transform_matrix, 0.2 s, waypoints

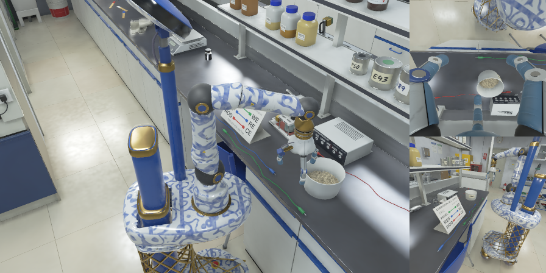R 371 -65 1134, 1 0 -100, 10 100 0, 116, tips 0 -66 147, 57 33 147, -57 33 147. Base. Camera 3 -956 2022, 4 78 -62, 100 -8 -5
matrix: -0.995 0.097 0.013 0.371 0.097 0.995 0.001 -0.065 -0.013 0.002 -1.000 1.134; gripper: 0.116; thumb: 0.000 -0.066 0.147; index: 0.057 0.033 0.147; middle: -0.057 0.033 0.147
base: 0.000 0.000 0.000

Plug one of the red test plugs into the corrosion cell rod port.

matrix: -0.984 0.175 0.019 0.389 0.175 0.984 0.011 -0.018 -0.017 0.014 -1.000 1.139; gripper: 0.101; thumb: 0.000 -0.061 0.147; index: 0.048 0.028 0.147; middle: -0.048 0.028 0.147
